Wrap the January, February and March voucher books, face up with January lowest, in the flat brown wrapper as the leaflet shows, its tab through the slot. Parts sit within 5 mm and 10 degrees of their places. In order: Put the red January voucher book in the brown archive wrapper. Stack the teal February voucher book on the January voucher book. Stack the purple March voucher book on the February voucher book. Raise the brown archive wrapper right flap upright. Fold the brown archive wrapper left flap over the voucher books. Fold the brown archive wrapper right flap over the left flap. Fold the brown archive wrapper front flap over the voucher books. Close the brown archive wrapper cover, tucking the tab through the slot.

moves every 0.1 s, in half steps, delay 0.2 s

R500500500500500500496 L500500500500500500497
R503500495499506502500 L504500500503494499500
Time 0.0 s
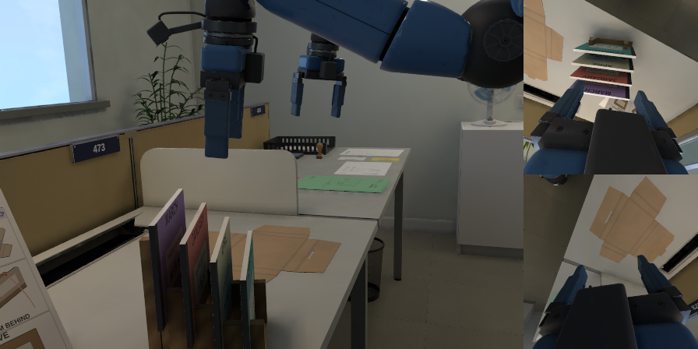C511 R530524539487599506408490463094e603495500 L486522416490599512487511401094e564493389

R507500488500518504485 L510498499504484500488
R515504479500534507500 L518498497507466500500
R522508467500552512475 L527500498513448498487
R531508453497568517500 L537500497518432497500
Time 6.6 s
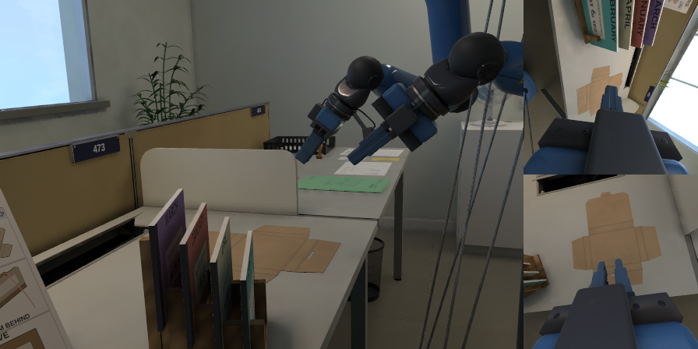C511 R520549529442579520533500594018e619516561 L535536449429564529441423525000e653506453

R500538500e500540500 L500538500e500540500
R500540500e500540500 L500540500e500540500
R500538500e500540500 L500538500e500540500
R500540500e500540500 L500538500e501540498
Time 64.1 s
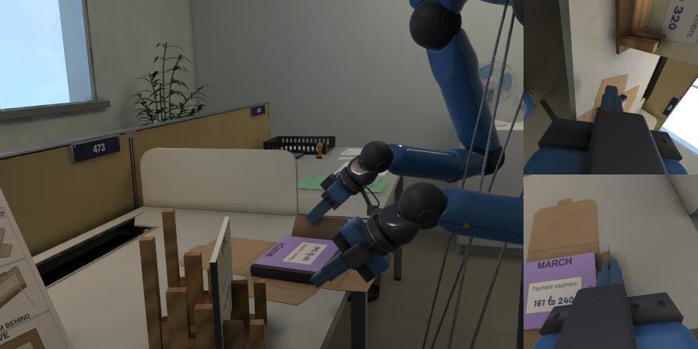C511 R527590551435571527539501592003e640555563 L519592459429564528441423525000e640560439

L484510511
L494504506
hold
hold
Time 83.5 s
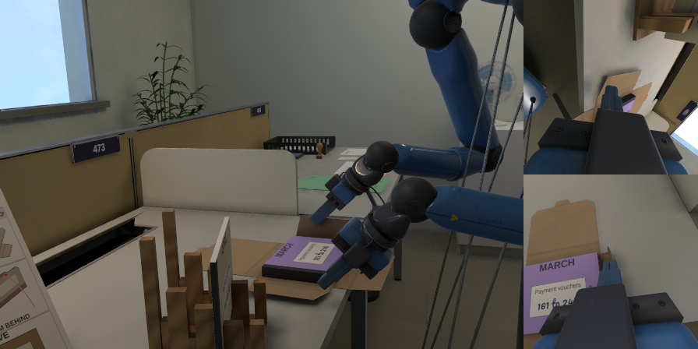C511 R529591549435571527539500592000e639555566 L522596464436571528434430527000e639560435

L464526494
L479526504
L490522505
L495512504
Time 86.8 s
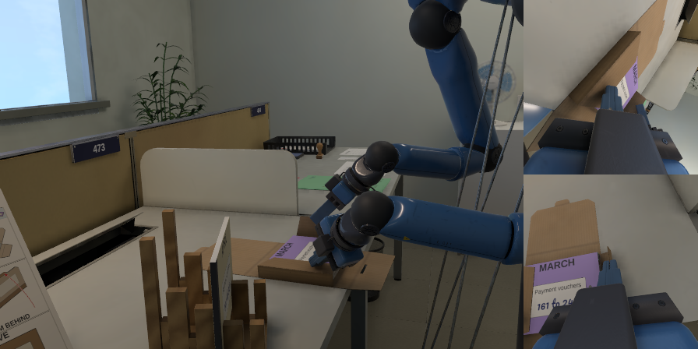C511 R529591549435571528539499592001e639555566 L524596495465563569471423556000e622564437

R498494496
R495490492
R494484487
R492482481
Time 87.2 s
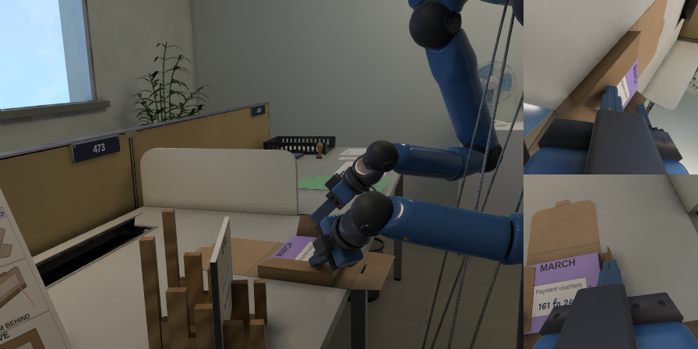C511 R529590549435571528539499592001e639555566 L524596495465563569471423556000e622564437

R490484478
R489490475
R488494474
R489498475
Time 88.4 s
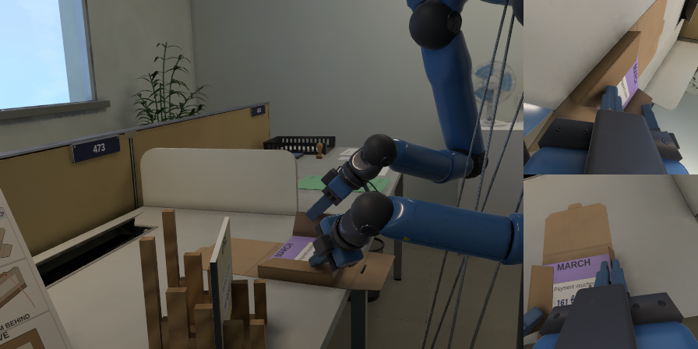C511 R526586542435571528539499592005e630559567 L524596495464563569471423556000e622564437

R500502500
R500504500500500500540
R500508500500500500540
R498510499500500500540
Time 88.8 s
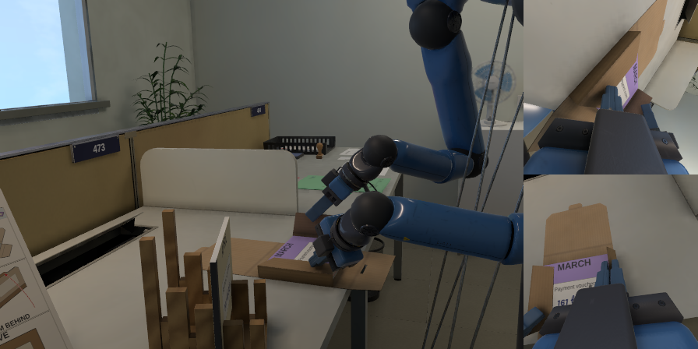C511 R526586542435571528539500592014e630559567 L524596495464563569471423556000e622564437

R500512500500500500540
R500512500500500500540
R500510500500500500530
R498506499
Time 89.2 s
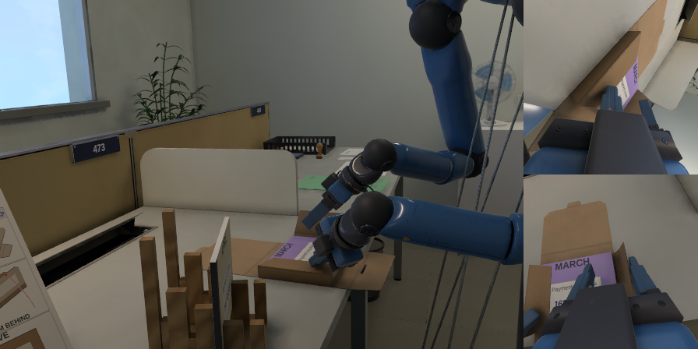C511 R526588542435571528539500592071e631558567 L524596495465563569471423556000e622564437

R497500493500498500500
R493496484498498499500
R487494471498498496500
R482492461495498492500
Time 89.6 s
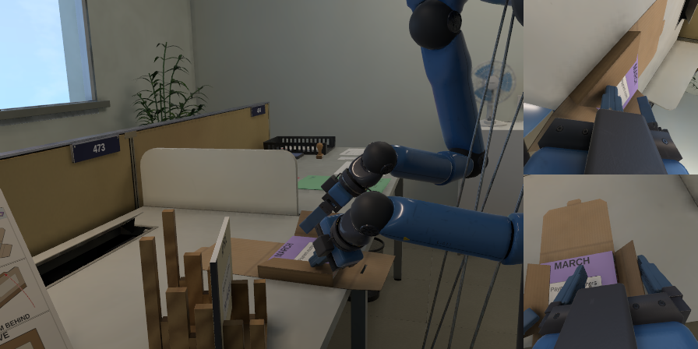C511 R525589541435571528539500592094e630558567 L524596495465563569471423556000e622564437

R476494458493498484500
R472500457490500478500
R471508459489500472500
R470516461488500469500
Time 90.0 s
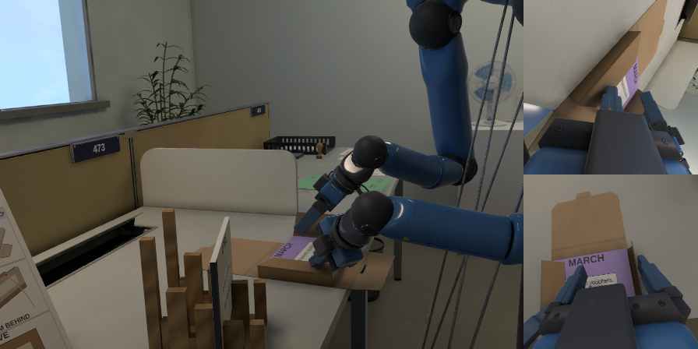C511 R521588532441577524538500593094e622562563 L524596495464563569471423556000e622564437

R470522465489500472500
R472524469489500475500
R477524472491500480500
R482524475494500487500
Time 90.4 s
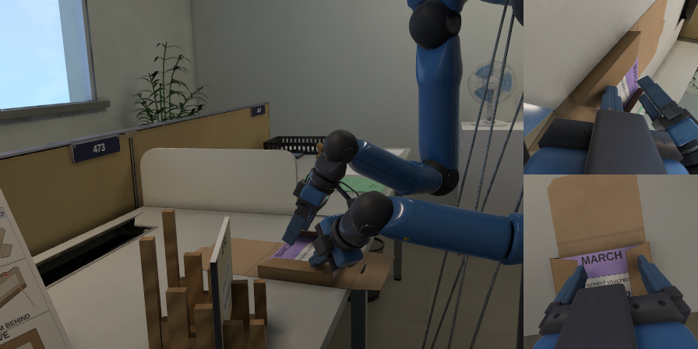C511 R514592524459590517538500593094e606565551 L524596495465563569471423556000e622564437

R488522481496500491500
R494518487
R497514493498500499500
R498510499
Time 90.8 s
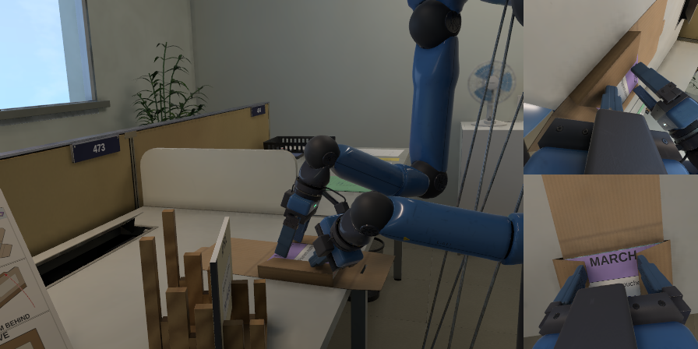C511 R511597519468594513538500593094e597566547 L524596495465563569471423556000e622564437

hold
hold
L503494499
L510488495499502502500
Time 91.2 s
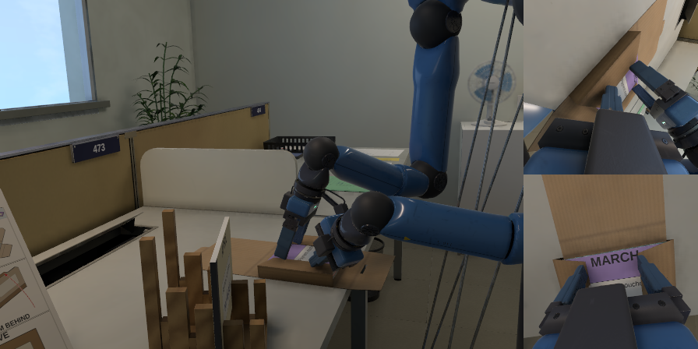C511 R511597519468594513538500593093e597566546 L524596495464563569471423556000e622564437

L527484486498508511500
L546484478496514519500
L563490473496518526500
L577498469497520528500
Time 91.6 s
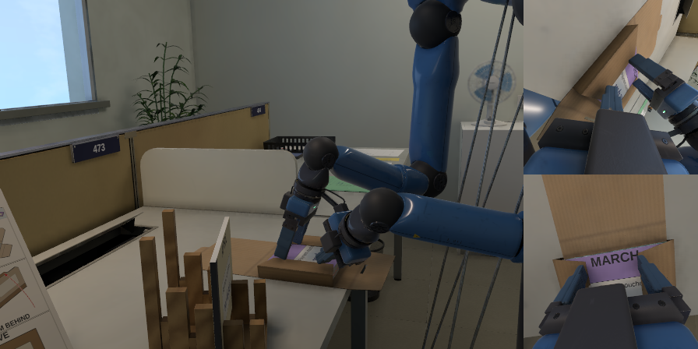C511 R511597519468594513538500593094e597566546 L528594493464562569477422558000e626564437

R502508501 L583504466497516524500
R501508503 L586510465498510515500
L583524466499506506500
R501508505 L577540469
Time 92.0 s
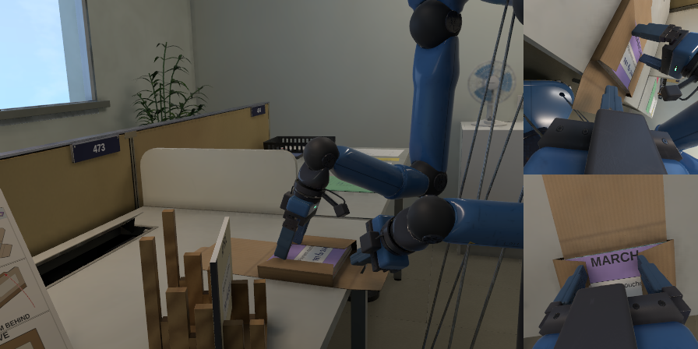C511 R511597519468594513538501593094e597566546 L546593485462557572500421562000e645558438

L558560477
R503510507 L539574486
L512574496
L488564504
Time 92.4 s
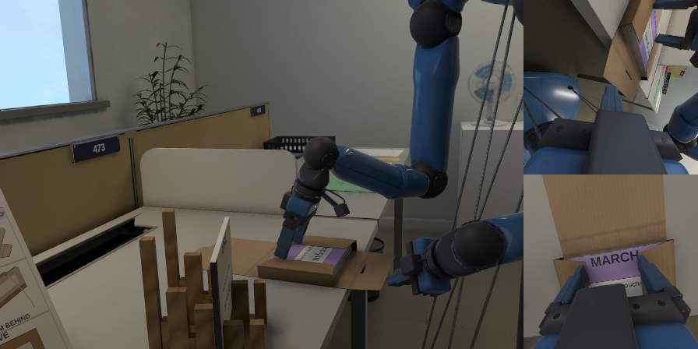C511 R511597519468594512538501593094e597566546 L560602480462557573502422562000e659549448

L469536512
L463508515
L468480514
L478460510
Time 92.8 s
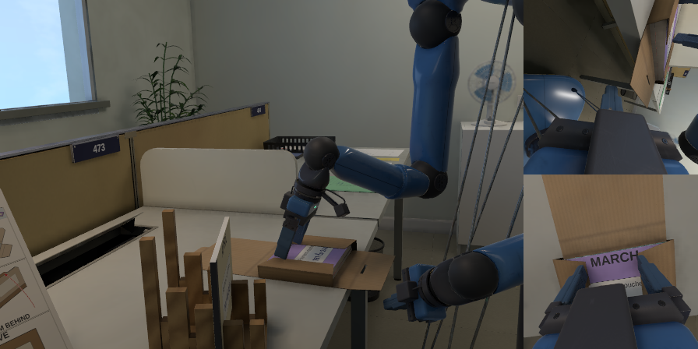C511 R511597519468594512538501593094e597566547 L558615481462557573502421562000e655552446

L484450507
L481444508
L475446511
L469450512
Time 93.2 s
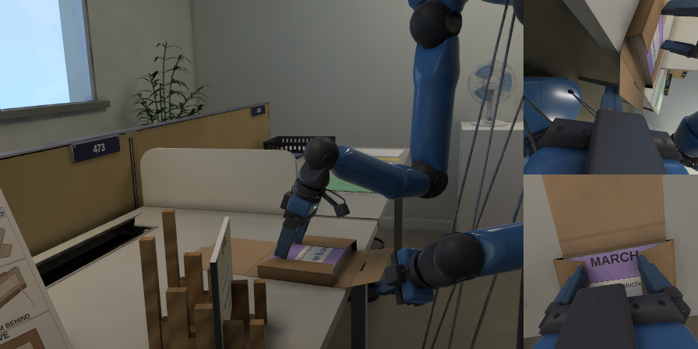C511 R511597519468594513538501592094e597566547 L554606482462557573502422562000e653554442

L466452514
L460456516
L459462517
L457470516
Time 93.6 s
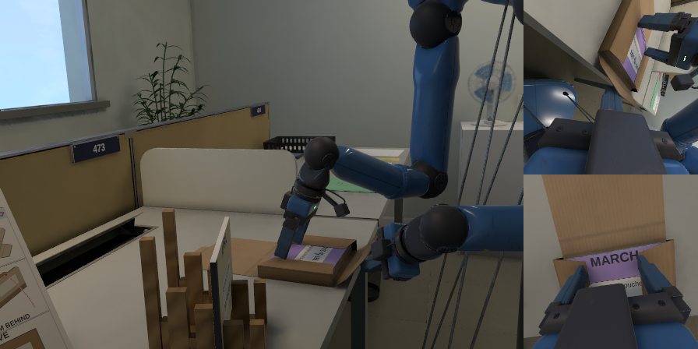C511 R511597519468594513538501592094e597566547 L547595485462557573502422562000e650555439

L460480516
L463490515
L468500514
L475510511
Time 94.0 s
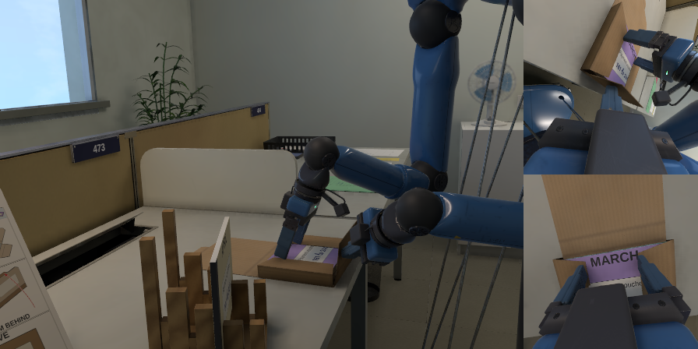C511 R511597519468594513538501592094e597566547 L538590489462557573502422562000e641559437

L485518505
L493524503
L497524501
L500526500
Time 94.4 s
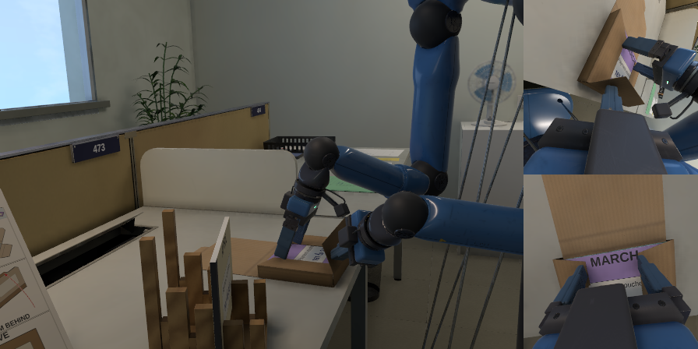C511 R511597519468594513538501592094e597566547 L534592490462557573502422562000e635561437

L500520500
hold
L503512499
L503510499
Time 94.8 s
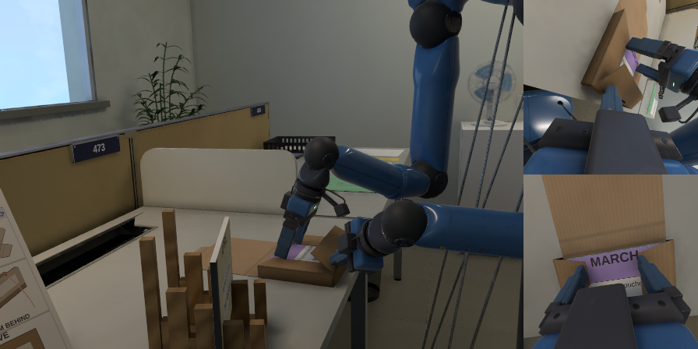C511 R511597519468594513538501592094e597566547 L533595490461556573503421562000e635561437

hold
hold
R501502505
R496494507
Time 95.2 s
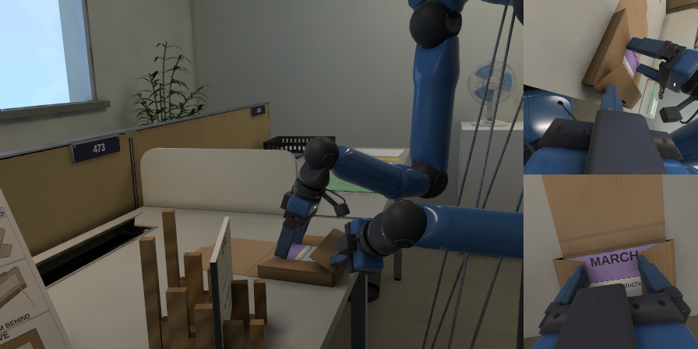C511 R511597519468594513538501592094e597566547 L533595490461556573503421562000e635561437

R486482508
R475472511499500497480
R454470519499500495500
R435474526496500491460
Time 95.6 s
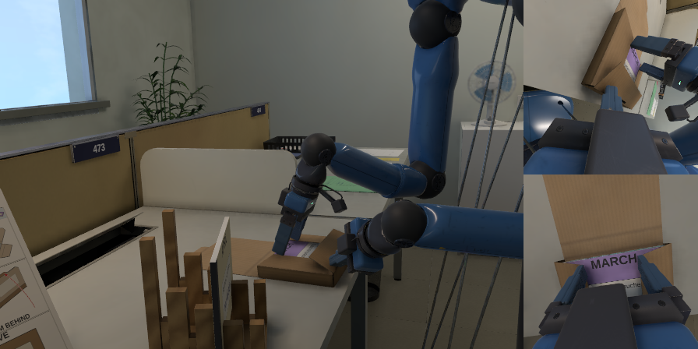C511 R509595521469594512538500593094e596566546 L533595490461556573503421562000e635561437

R417482534495500490462
R405490538496500488460
R401498541495500485469
R399502540495500485471
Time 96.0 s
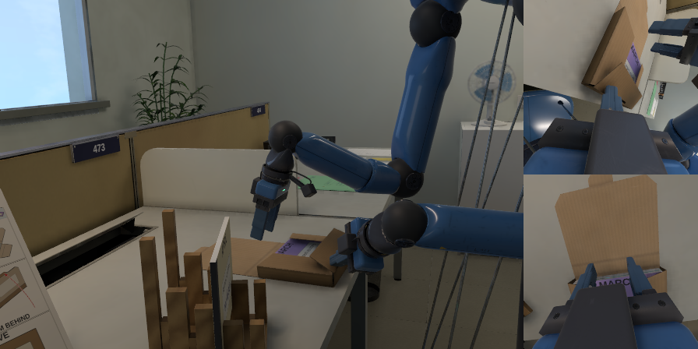C511 R493590527475596509538501593050e582564542 L534595490461556573503421562000e635561437

R399508540495500485500
R401514541493500484486
R407522538493500484500
R416526531494500487500
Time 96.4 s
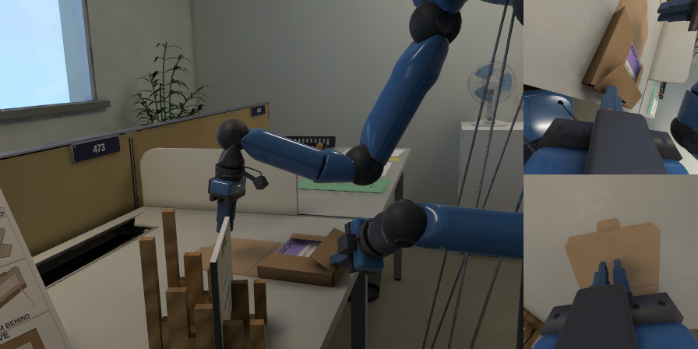C511 R471591536488599505538500593006e558555542 L534595490462556573503421562000e635561437

R432528527496500491500
R448528520497500493500
R465524512
R481516505
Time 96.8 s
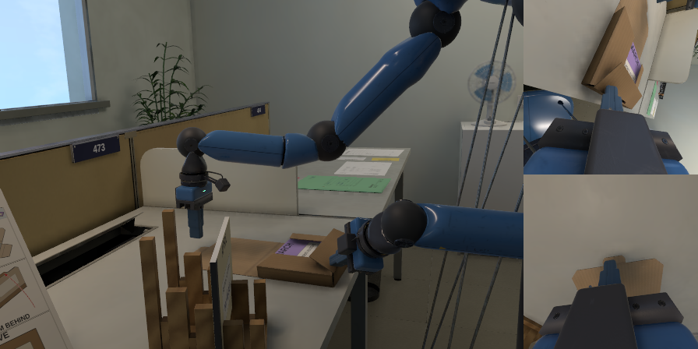C511 R454597543498600501538500593000e537540545 L533595490462556573503421562000e635561437

R493510500
hold
hold
hold
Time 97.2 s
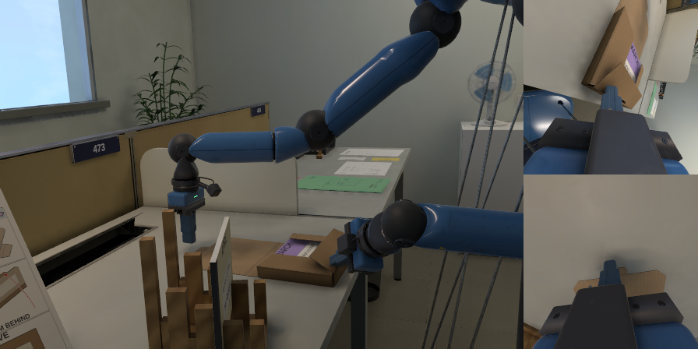C511 R450600544499600500538500592000e531533546 L533595490462556573503421562000e635561437

hold
hold
R498502499
hold
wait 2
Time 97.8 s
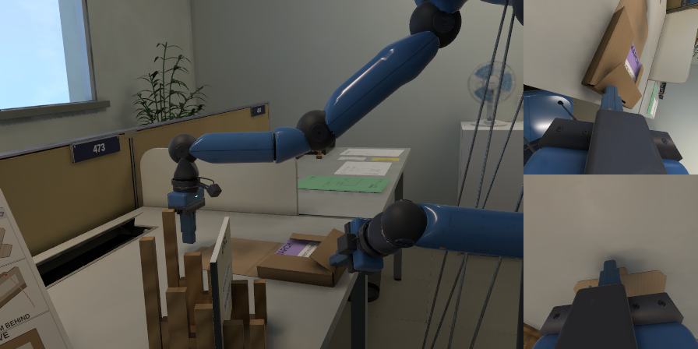C511 R450600544498600501538500592000e531533546 L533595490461556573503421562000e635561437

R501508503
R502518504
R504524505
R503522502
